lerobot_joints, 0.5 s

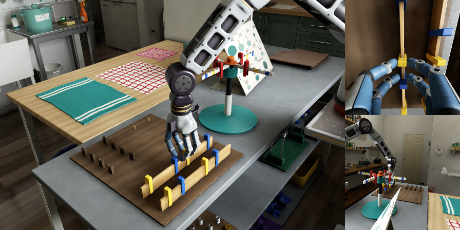R joints -54 49 91 0 40 -127, 590 500 929, 0 0 -100, -100 -1 0, 16, tips 18 -17 146, 18 16 147, -18 15 147, -18 -14 147. Torso joints 511. Base. Camera 80 1076 1499, 60 -63 -49, -74 -67 -4
{"j1.pos": -53.7, "j2.pos": 48.8, "j3.pos": 90.9, "j4.pos": 0.3, "j5.pos": 40.3, "j6.pos": -126.8, "grip.pos": 13, "thumb_x.pos": 18.1, "thumb_y.pos": -16.8, "thumb_z.pos": 146.3, "index_x.pos": 18.4, "index_y.pos": 15.7, "index_z.pos": 146.7, "middle_x.pos": -18.4, "middle_y.pos": 14.7, "middle_z.pos": 146.7, "ring_x.pos": -18.4, "ring_y.pos": -13.6, "ring_z.pos": 146.9, "t1.pos": 511.5, "forward.pos": 0.0, "left.pos": 0.0, "turn_left.pos": 0.0}

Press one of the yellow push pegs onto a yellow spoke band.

{"j1.pos": -53.8, "j2.pos": 48.9, "j3.pos": 90.9, "j4.pos": 0.3, "j5.pos": 40.1, "j6.pos": -126.8, "grip.pos": 0, "thumb_x.pos": 18.1, "thumb_y.pos": 14.9, "thumb_z.pos": 127.7, "index_x.pos": 18.4, "index_y.pos": -28.5, "index_z.pos": 115.8, "middle_x.pos": -18.4, "middle_y.pos": -28.4, "middle_z.pos": 117.1, "ring_x.pos": -18.4, "ring_y.pos": 29.8, "ring_z.pos": 116.4, "t1.pos": 511.4, "forward.pos": 0.0, "left.pos": -0.1, "turn_left.pos": 0.0}
